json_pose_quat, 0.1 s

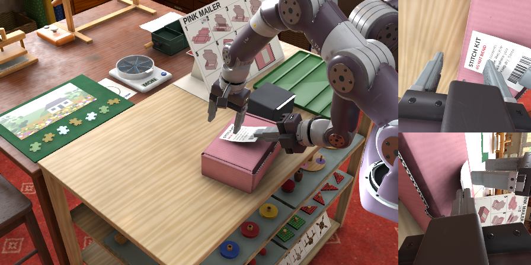R 426 -1 908, 91 2 -41, 41 0 91, 0. L 533 6 913, 13 1 -99, -99 -2 -13, 70. Base. Camera 64 900 1689, 41 -66 -63, -85 -52 0
{"right": {"position": [0.426, -0.001, 0.908], "rotation": [0.379, 0.589, 0.599, 0.388], "gripper": 0.000}, "left": {"position": [0.533, 0.006, 0.913], "rotation": [0.051, -0.712, 0.699, -0.044], "gripper": 0.070}, "base": [0.000, 0.000, 0.000]}

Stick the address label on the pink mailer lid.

{"right": {"position": [0.425, -0.001, 0.906], "rotation": [0.379, 0.589, 0.598, 0.390]}, "left": {"position": [0.532, 0.004, 0.894], "rotation": [0.050, -0.712, 0.699, -0.047]}}
